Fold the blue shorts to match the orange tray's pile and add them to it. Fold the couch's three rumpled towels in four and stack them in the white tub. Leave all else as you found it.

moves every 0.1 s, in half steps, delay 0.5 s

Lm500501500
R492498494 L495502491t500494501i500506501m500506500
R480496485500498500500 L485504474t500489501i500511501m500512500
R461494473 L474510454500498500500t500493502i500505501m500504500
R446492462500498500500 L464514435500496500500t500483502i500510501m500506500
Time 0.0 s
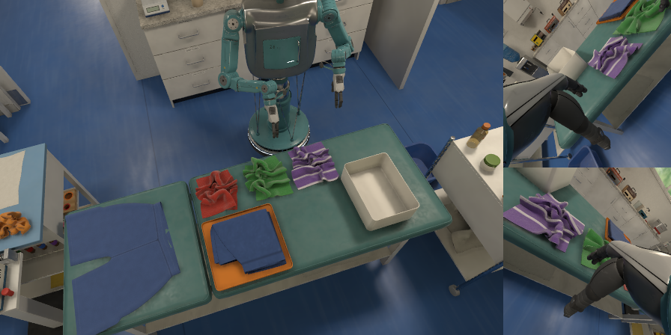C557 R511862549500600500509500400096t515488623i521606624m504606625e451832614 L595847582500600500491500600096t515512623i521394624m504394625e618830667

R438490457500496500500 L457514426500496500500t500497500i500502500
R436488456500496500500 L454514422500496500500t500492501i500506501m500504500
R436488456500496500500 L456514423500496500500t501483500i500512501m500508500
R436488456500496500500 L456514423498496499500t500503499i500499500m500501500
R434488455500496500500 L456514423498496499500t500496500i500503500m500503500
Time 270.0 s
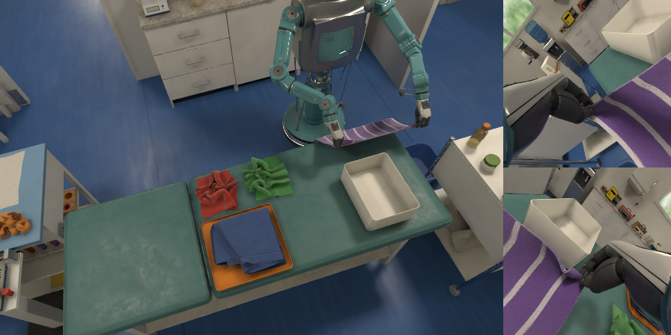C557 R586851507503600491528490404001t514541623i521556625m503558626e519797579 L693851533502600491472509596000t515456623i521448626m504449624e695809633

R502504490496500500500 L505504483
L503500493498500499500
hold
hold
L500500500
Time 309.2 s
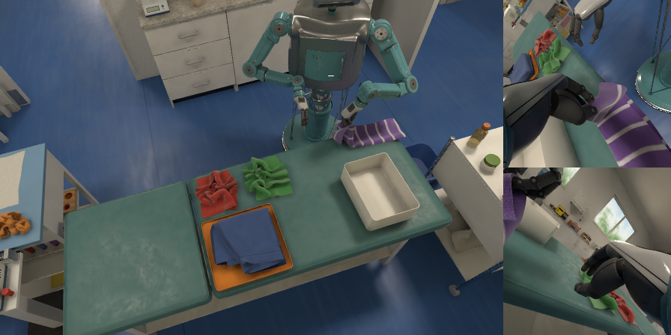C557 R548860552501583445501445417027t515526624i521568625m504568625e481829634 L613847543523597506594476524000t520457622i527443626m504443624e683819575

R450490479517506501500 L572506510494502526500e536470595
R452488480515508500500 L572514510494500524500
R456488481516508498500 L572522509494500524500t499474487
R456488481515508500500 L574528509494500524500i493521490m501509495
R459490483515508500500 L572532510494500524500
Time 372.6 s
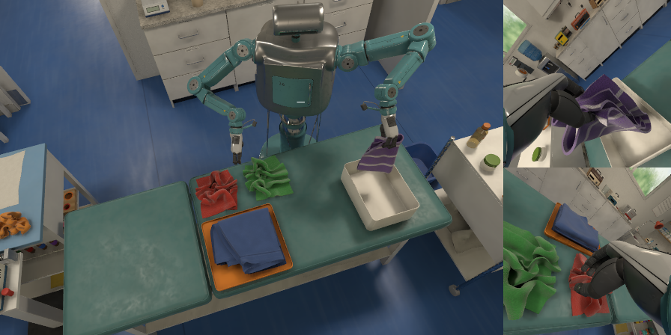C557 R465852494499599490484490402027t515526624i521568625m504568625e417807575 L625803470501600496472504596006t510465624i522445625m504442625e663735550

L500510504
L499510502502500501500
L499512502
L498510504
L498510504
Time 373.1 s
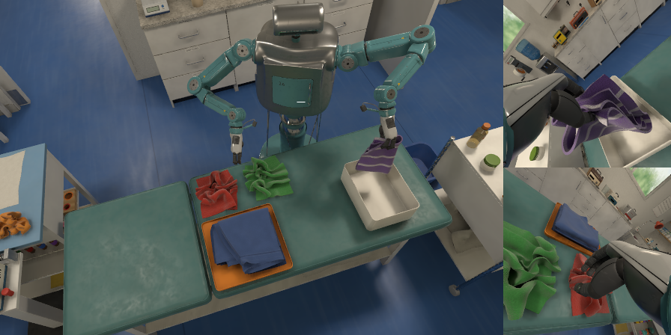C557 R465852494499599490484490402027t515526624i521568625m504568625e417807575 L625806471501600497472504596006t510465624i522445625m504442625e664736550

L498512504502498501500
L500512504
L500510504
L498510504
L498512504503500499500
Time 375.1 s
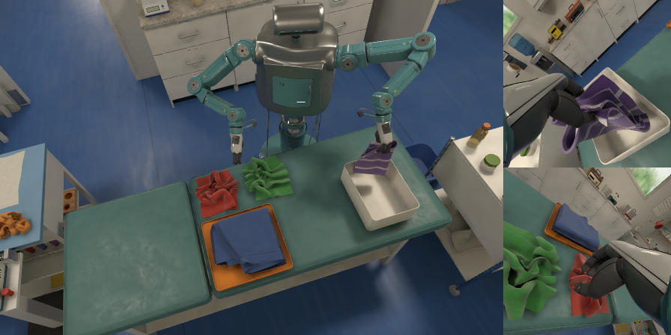C557 R465852494499599490484490402027t515526624i521568625m504568625e417807575 L624817475500600500472500596006t510465624i522445625m504442625e666742547

L499512502
L500512504502500501500
L500512504
L499510502
L499510502
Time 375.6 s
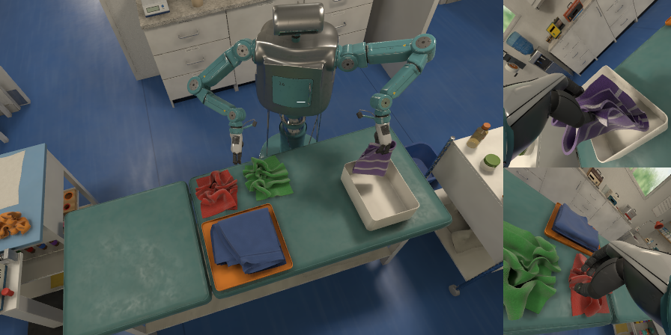C557 R465852494499599490484490402027t515526624i521568625m504568625e417807575 L624820476500600501472499596006t510465624i522446625m504442625e666745546

L499510502502498501500
L498512504
L498512504502500501500
L498512504
L499510502
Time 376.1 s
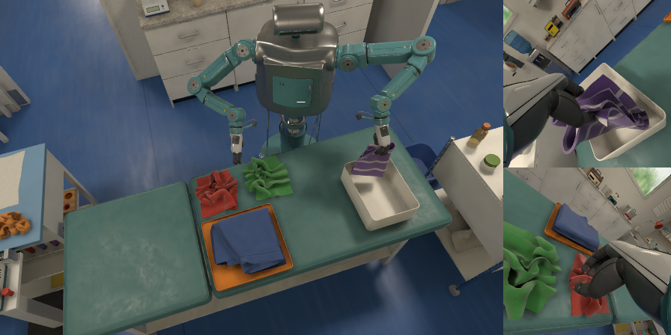C557 R465852494499599490484490402027t515526624i521568625m504568625e417807575 L623824476500600502472498596006t510465624i522446625m504442625e667747546

L501510503502500501500
L501512503
L499512502502500501500
L500512500
L500510500502500501500
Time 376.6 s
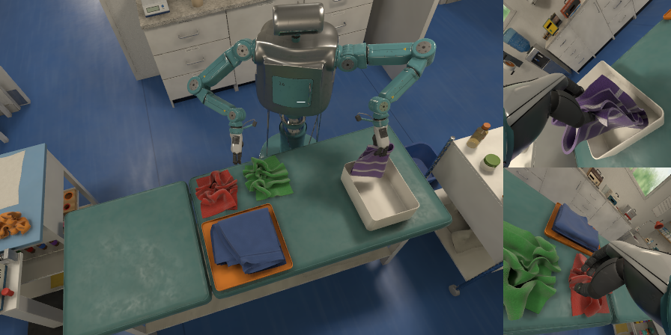C557 R465852494499599490484490402027t515526624i521568625m504568625e417807575 L623827477499600503472497596006t510465624i522446625m504442625e667749545

L499510502
L499510502503500499500
L499512502
L500512500502500501500
L502510496504498502500
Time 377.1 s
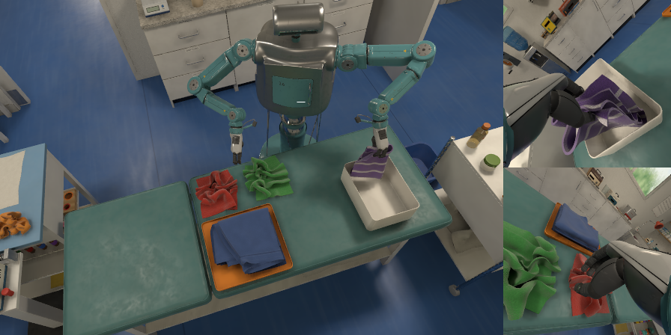C557 R465852494499599490484490402027t515526624i521568625m504568625e417807575 L623829477499600504472496596006t510465624i522446625m504442625e667751545

L501510492
L501510492504500502500
L503508493
L502508494504500502500
L503510493504500500500
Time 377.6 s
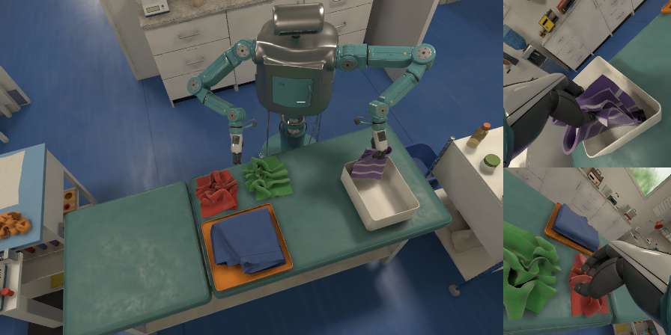C557 R465852494499599490484490402027t515526624i521568625m504568625e417807575 L623833478498600506472494596006t510465624i522446625m504442625e668755544

L501510492504500500500
L503508493504500502500
L502508494504500502500
L502508494
L501510492502500501500
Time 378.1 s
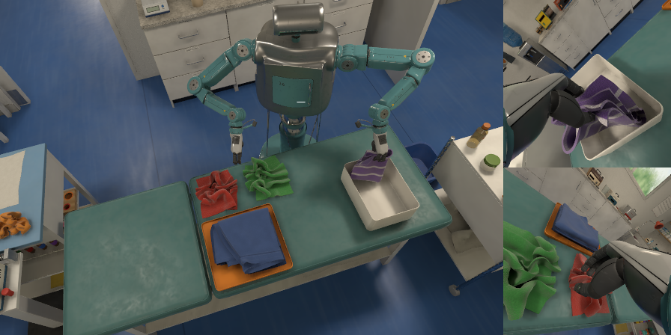C557 R465852494499599490484490402027t515526624i521568625m504568625e417807575 L624835476497600509472491596006t510465624i522446625m504442625e668761543

L502508490502500501500
L504508491504500502500
L503508493e497536501
L503508493504500500500e497538501
L505510493e497532501
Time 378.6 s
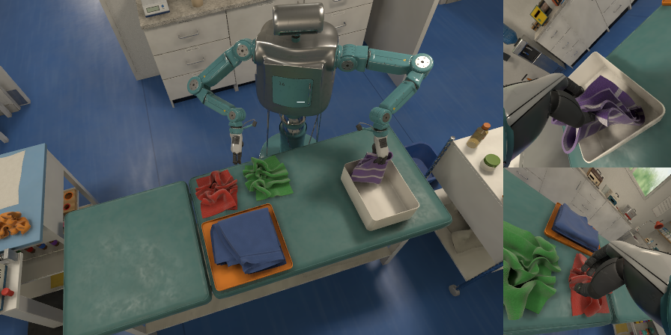C557 R465852494499599490484490402027t515526624i521568625m504568625e417807575 L624838474497599512472488595006t510465624i522446625m504442625e668767543

L501506492502500501500e496532500
L501508492e496530500
L501510492504500502500
L503508493
L503508493
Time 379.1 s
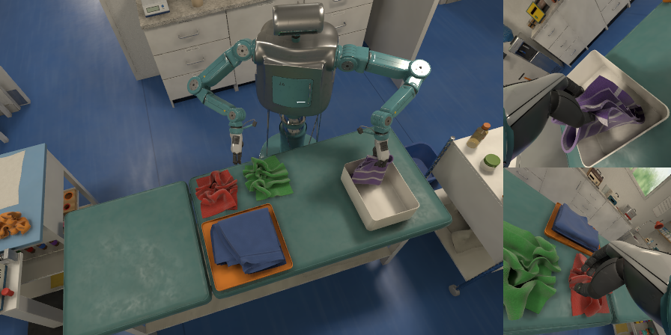C557 R465852494499599490484490402027t515526624i521568625m504568625e417807575 L625840472496599514473485595006t510465624i522446624m504442625e668776543

L503508493502498501500
L502508490504498502500
L502508490504500500500
L501508492
L503508493502500501500
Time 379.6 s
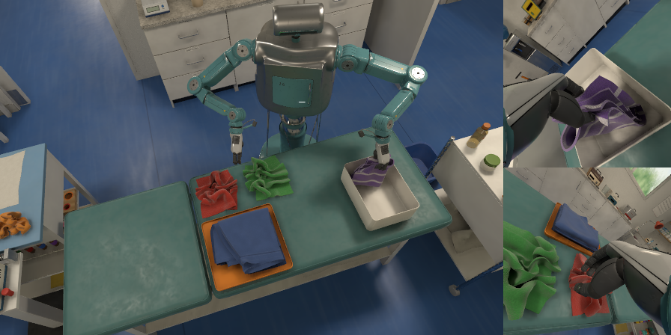C557 R465852494499599490484490402027t515526624i521568625m504568625e417807575 L625842470495599516473483595006t510465624i522446624m504442625e667782543

L503508493502500501500
L504508491502500501500
L502508490502500501500
L501508492504500502500
L503508493
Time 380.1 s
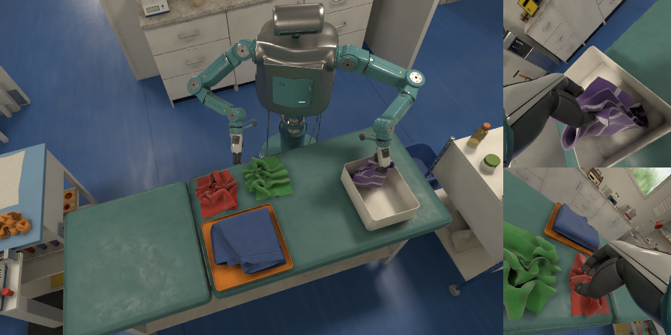C557 R465852494499599490484490402027t515526624i521568625m504568625e417807575 L626844468495598519472481594006t510465624i522446624m504442625e665787541

L503508493
L504508491503500499500
L502506490
L501508492502500501500
L503508493502500501500
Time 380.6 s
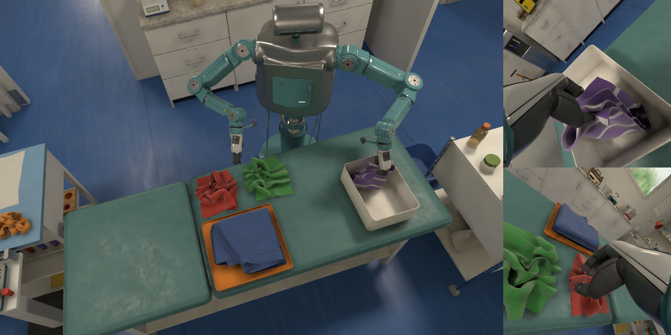C557 R465852494499599490484490402027t515526624i521568625m504568625e417807575 L627846465494598521473478594006t510465624i522446624m504442625e663791540

L504508491504500502500
L502508490
L501508492
L503508493503498499500
L503508493
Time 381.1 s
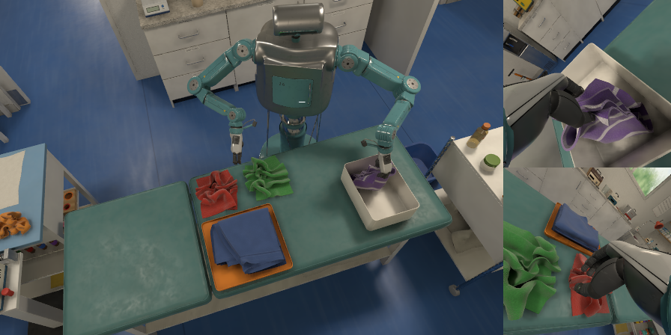C557 R465852494499599490484490402027t515526624i521568625m504568625e417807575 L627849463494597522473477594006t510465624i522446624m504442625e662793538

L503508493502500501500
L501508492
L503508493502500501500
L503508493
L501508492502500501500
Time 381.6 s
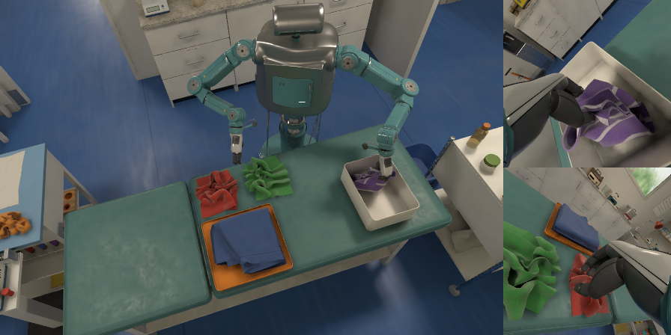C557 R465852494499599490484490402027t515526624i521568625m504568625e417807575 L628851461493597524472475593006t510465624i522446624m504442625e660796536

L502508490502500501500
L501508492
L503508493503500499500
L503508493
L504508491502500501500
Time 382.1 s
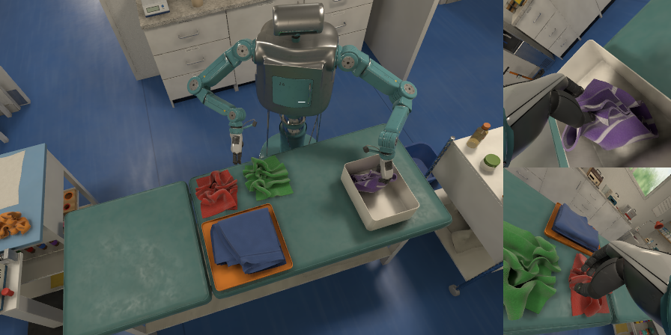C557 R465852494499599490484490402027t515526624i521568625m504568625e417807575 L629853459493596525473474593006t510465624i522446624m504442625e658798535

L503508493502500501500
L501508492502500501500
L501508492502500501500
L501510492502500501500
L503510493
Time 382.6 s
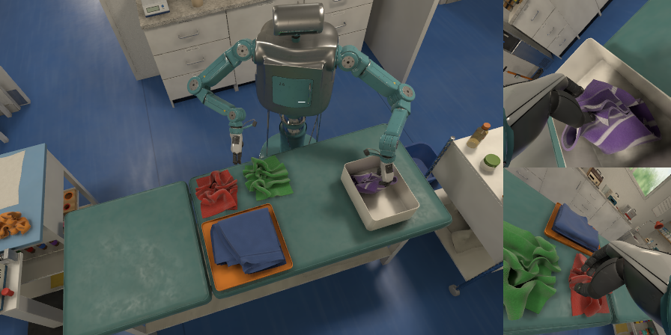C557 R465852494499599490484490402027t515526624i521568625m504568625e417807575 L629855457492596527473472592006t510465624i522446624m504442625e656800533

L503508493503500499500
L503508493
L501508492502500501500
L503508493
L503508493502500501500
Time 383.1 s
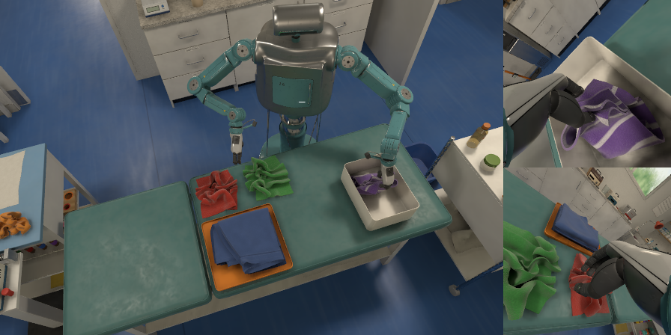C557 R465852494499599490484490402027t515526624i521568625m504568625e417807575 L630858455492596528474471592006t510465624i522446624m504442625e654801532

L501510492
L501508492502500501500
L501508492
L503508493502500501500
L503510493
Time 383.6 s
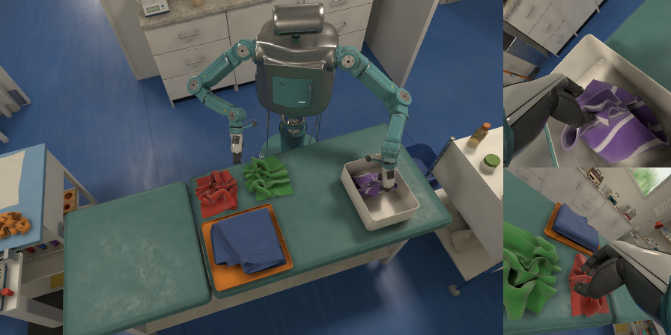C557 R465852494499599490484490402027t515526624i521568625m504568625e417807575 L630860453492595529474469591006t510465624i522446624m504442625e652803530

L501508492502500501500
L501508492
L503508493503500499500
L503510493
L503508493502498501500
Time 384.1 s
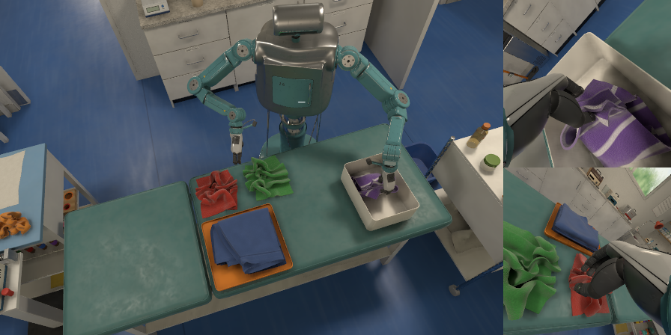C557 R465852494499599490484490402027t515526624i521568625m504568625e417807575 L631862451491595531474468591006t510465624i522446624m504442625e650804528

L503508493
L503508493502500501500
L501510492
L501510492
L501508492
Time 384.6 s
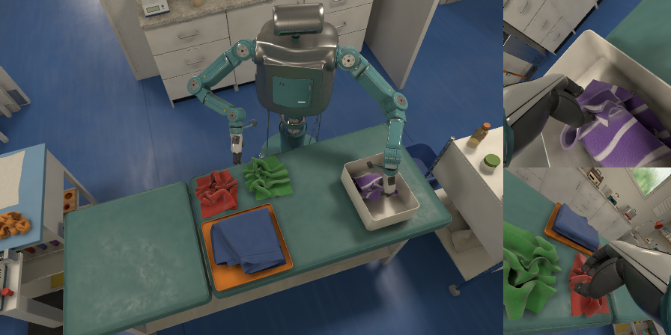C557 R465852494499599490484490402027t515526624i521568625m504568625e417807575 L631864449491594532474467591006t510465624i522446624m504442625e648805526

L503508493503500499500
L503508493
L503510493502500501500
L500510494
L500508494502500501500
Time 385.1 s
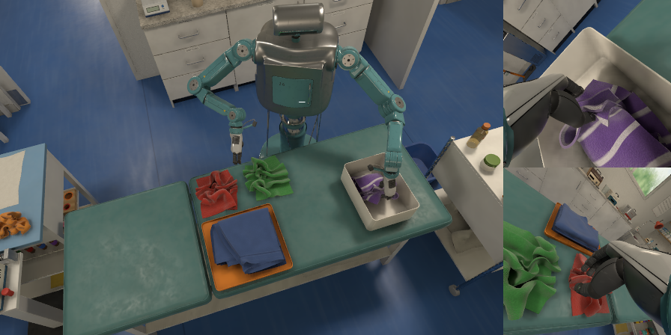C557 R465852494499599490484490402027t515526624i521568625m504568625e417807575 L632867447490594533474466590006t510465624i522446624m504442625e645806524

L503508493
L503508493
L501510492
L501510492502500501500
L503510493
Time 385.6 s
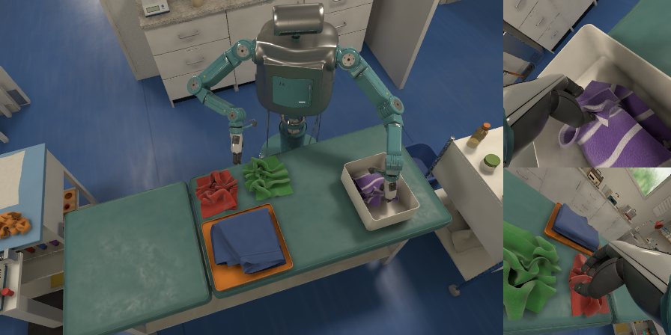C557 R465852494499599490484490402027t515526624i521568625m504568625e417807575 L632869445490593534474464590006t510465624i522446624m504442625e643806522

L503508493
hold
L501502498
hold
hold
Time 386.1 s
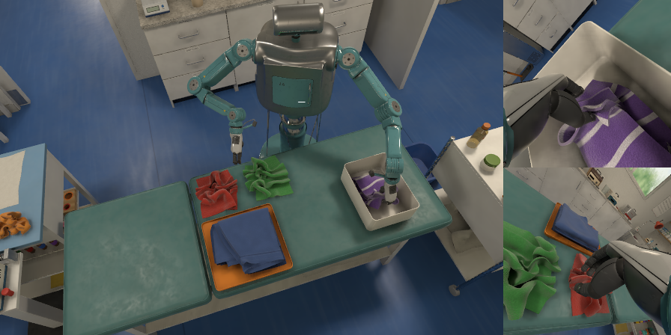C557 R465852494499599490484490402027t515526624i521568625m504568625e417807575 L633871443490593535474463589006t510465624i522446624m504442625e640807519

hold
hold
L502504496502500501500
L501510492
L502516486504500500500
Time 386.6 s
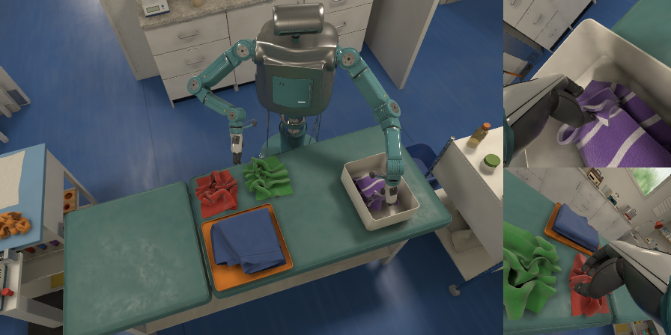C557 R465852494499599490484490402027t515526624i521568625m504568625e417807575 L633873442490593535474463589006t510465624i522446624m504442625e639807518

L504520484
L505522483
L504524484502500501500
L504522486
L505518489
L503514493
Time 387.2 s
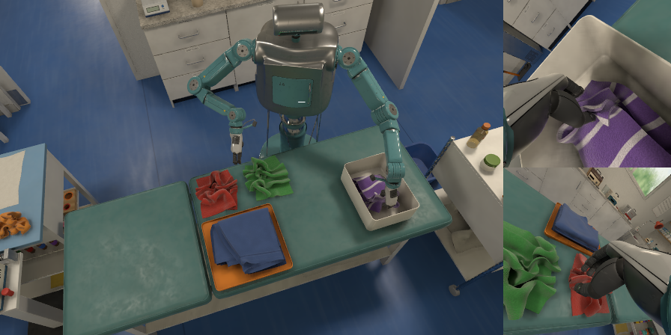C557 R465852494499599490484490402027t515526624i521568625m504568625e417807575 L634876439489592537474461589006t510465624i522446624m504442625e634806514

L502510496
L502506496
hold
hold
L500502500
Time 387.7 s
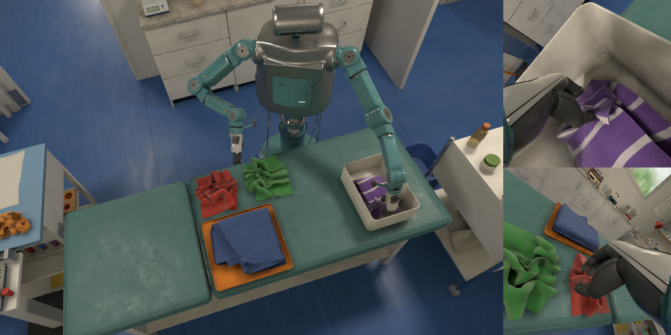C557 R465852494499599490484490402027t515526624i521568625m504568625e417807575 L635881436489592538475460588006t510465624i522446624m504442625e626804507

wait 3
L500502500498500499500t508468486i498517492
Lt507478492i498510496m500507497
Lt505497499i498496500m500497500
Lt504505500i499490501m500494500
Lt505506500i499491500m500494499
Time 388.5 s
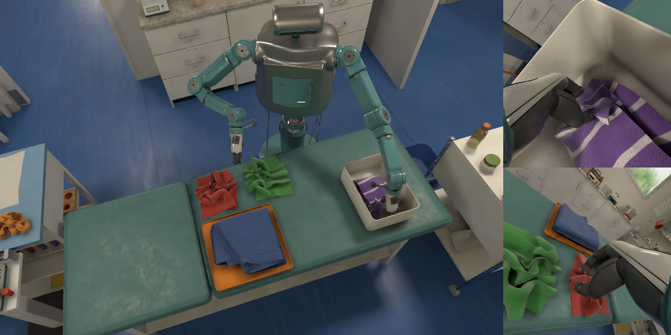C557 R465852494499599490484490402027t515526624i521568625m504568625e417807575 L635881436489592538474460588006t510465624i522446625m504442625e625804506

Lt505506500i500493500m500496499
L501500498
Lt502505500m500498500
L501498498498500499500t500503500i500499500m500498500
L501498498496500498500t499503500i500498500m500497500
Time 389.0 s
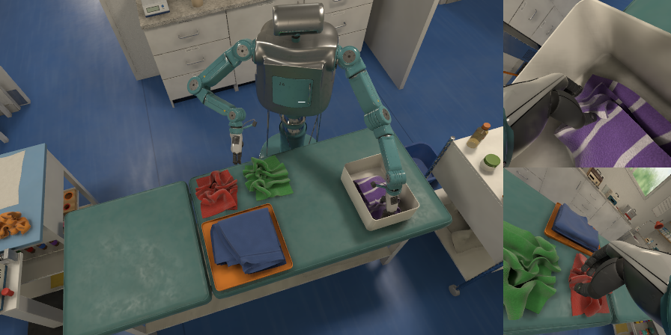C557 R465852494499599490484490402027t515526624i521568625m504568625e417807575 L635882436489592537474461588018t514470624i521437626m504436625e626804507

L501496498494500498500
L500494494492500499500
L503492493490500498500
L505490489486500496500
L505488487481500494500
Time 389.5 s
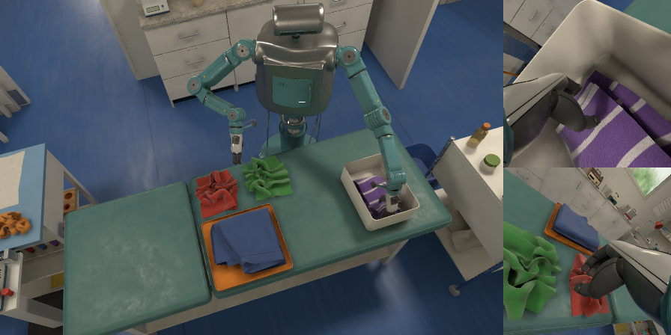C557 R465852494499599490484490402027t515526624i521568625m504568625e417807575 L635882436490593536474462589028t516475624i521432625m504432625e626805508

L506482485477500493500
L503476488479500493500
L502472490478500495500
L501468492480500496500
L502464494481500494500
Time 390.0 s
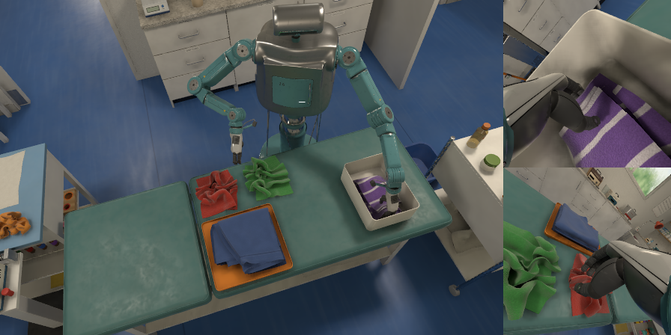C557 R465852494499599490484490402027t515526624i521568625m504568625e417807575 L636879433493596526473474593030t516476624i521431625m504431625e632807513

L501456498483500495500
L500450500484500496500
L498442504
L497436507
L496426514e533468509
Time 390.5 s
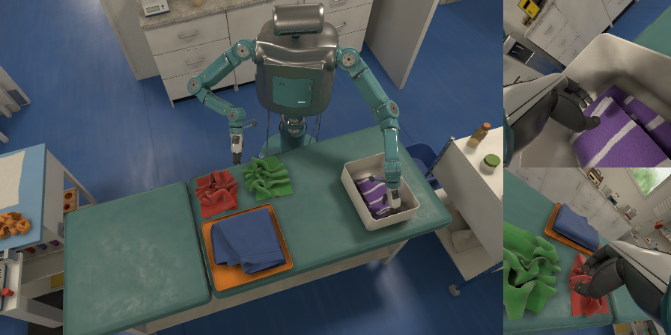C557 R465852494499599490484490402027t515526624i521568625m504568625e417807575 L637872429498600507472493596030t516476624i521431625m504431625e640809521

L493420521e538462514
L490422535e538464523
L485430546
L486446548
L489462541
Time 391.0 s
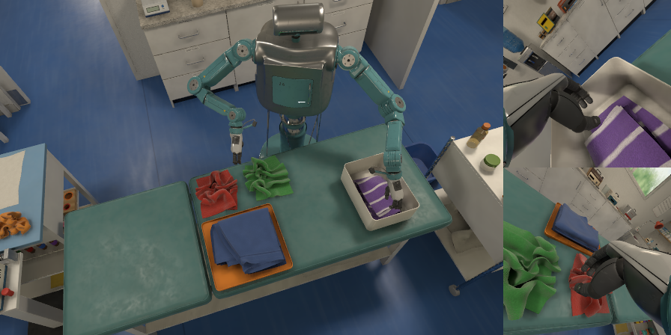C557 R465852494499599490484490402027t515526624i521568625m504568625e417807575 L637856431501600499472501596030t516476624i521431625m504431625e648804525

L494482524
L497494507
hold
hold
hold
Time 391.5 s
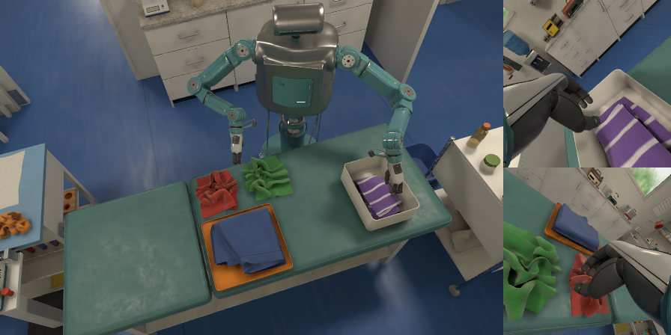C557 R465852494499599490484490402027t515526624i521568625m504568625e417807575 L634839441501600499472501596030t516476624i521431625m504431625e657796532

hold
L502514496500506500500
L502530494500514500500
L501550492500522500500
L502562490499528502500
L503566488499530502500
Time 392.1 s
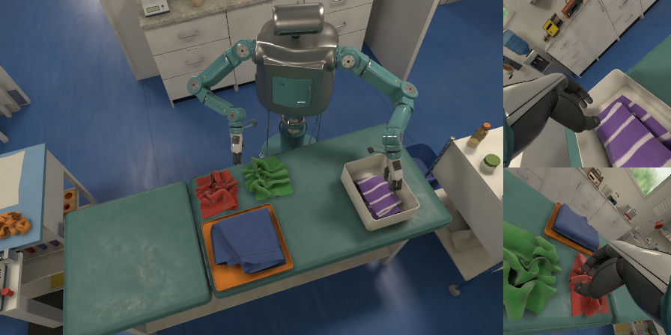C557 R465852494499599490484490402027t515526624i521568625m504568625e417807575 L633838442500600500472500596030t516476624i521431625m504431625e658795532

L502568490500530500500
L499568491498530499500
L501568492498530499500
L500568494500530500500
L500566494500528500500
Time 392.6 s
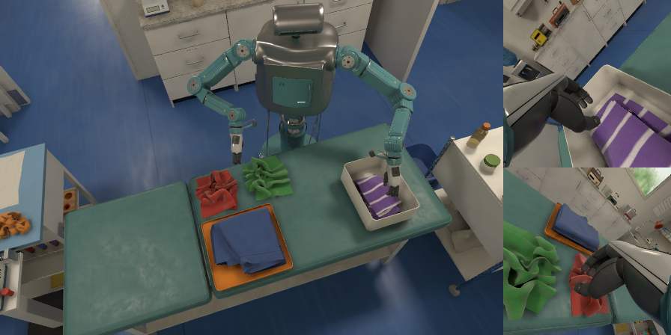C557 R465852494499599490484490402027t515526624i521568625m504568625e417807575 L634851440500600500492500600030t516476624i521431625m504431625e657799533

L500560496500524500500
L502552496498520499500
L501538498498516499500
L501526498500512500500
L500514500
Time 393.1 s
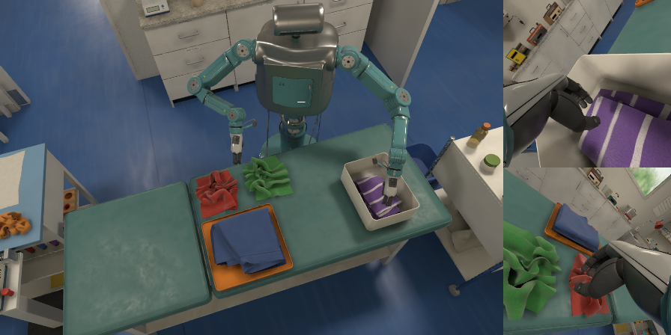C557 R465852494499599490484490402027t515526624i521568625m504568625e417807575 L634869438500600500519500598030t516476624i521431625m504431625e651805530

L500506500
hold
hold
hold
L500502500
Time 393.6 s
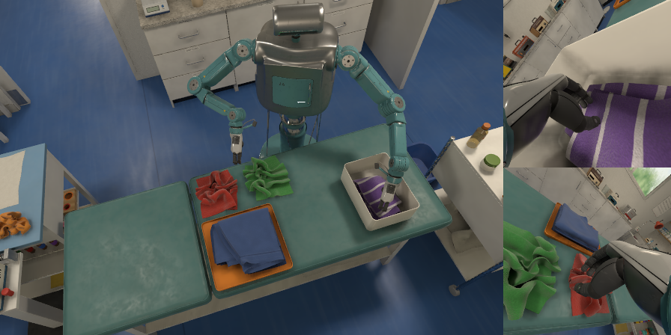C557 R465852494499599490484490402027t515526624i521568625m504568625e417807575 L634879437500600500531500595030t516476624i521431625m504431625e647808528

L499508502
L499514502
L500516500
L500510500
hold
L500500500m500500501
Lt499499501
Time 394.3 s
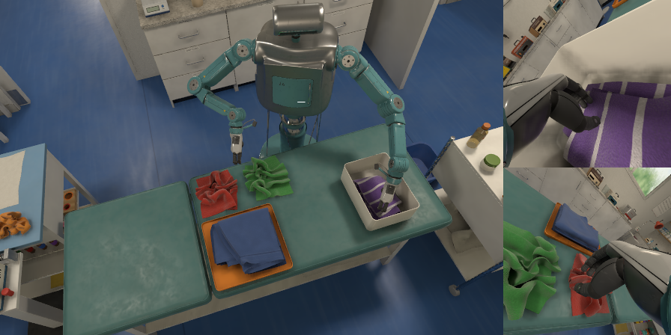C557 R465852494499599490484490402027t515526624i521568625m504568625e417807575 L634880438500600500531500595030t516476624i521431625m504431625e646809527

L500502500
L496502498
L493502495
L492502492
L491502490t500499499
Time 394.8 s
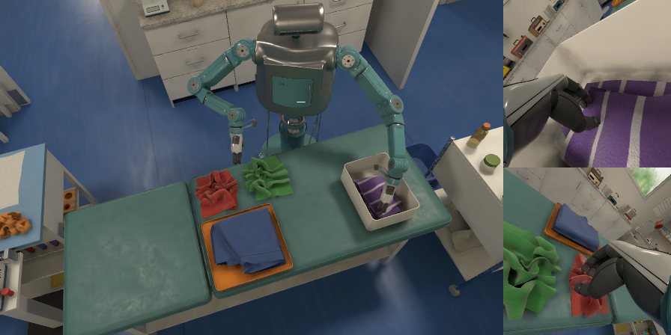C557 R465852494499599490484490402027t515526624i521568625m504568625e417807575 L634881437500600500531500595030t515476625i521431625m504431626e645809527

L490502487
L488502486i500499500
L488502486
L488502486m500499500
L488502486
L488502486t501499500
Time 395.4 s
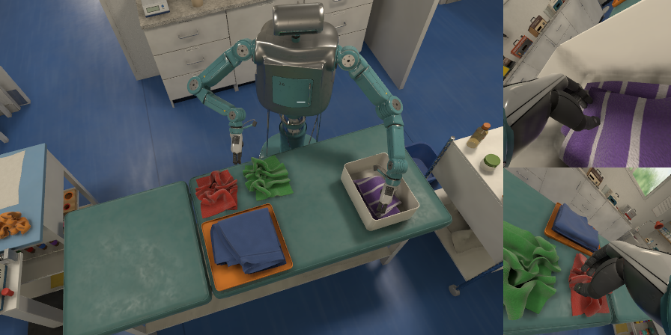C557 R465852494499599490484490402027t515526624i521568625m504568625e417807575 L632881436500600500531500595030t515476625i521431625m504431626e643810525

L489502489
L491502490
L493502491i500498500
L494502493t501498500
L495500496m501500500
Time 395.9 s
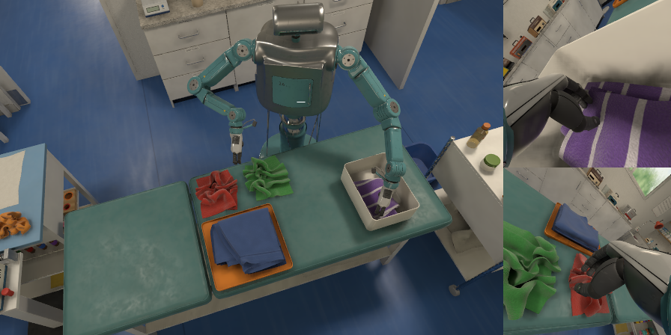C557 R465852494499599490484490402027t515526624i521568625m504568625e417807575 L630881433500600500531500595030t514476624i521431625m504431625e640810522

hold
Lt501499500i500499501
L500502500
hold
Lt501500500m499500500
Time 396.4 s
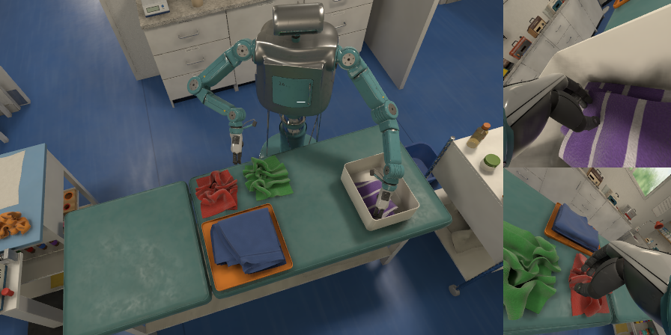C557 R465852494499599490484490402027t515526624i521568625m504568625e417807575 L627881430500600500531500595030t515476624i521431625m504430625e638810520

L500492500
L502474501
L505448504
L506424507i500500499
L507412514500496500500t499501500i500501499
L509408519500490500500
L508410527500486500500
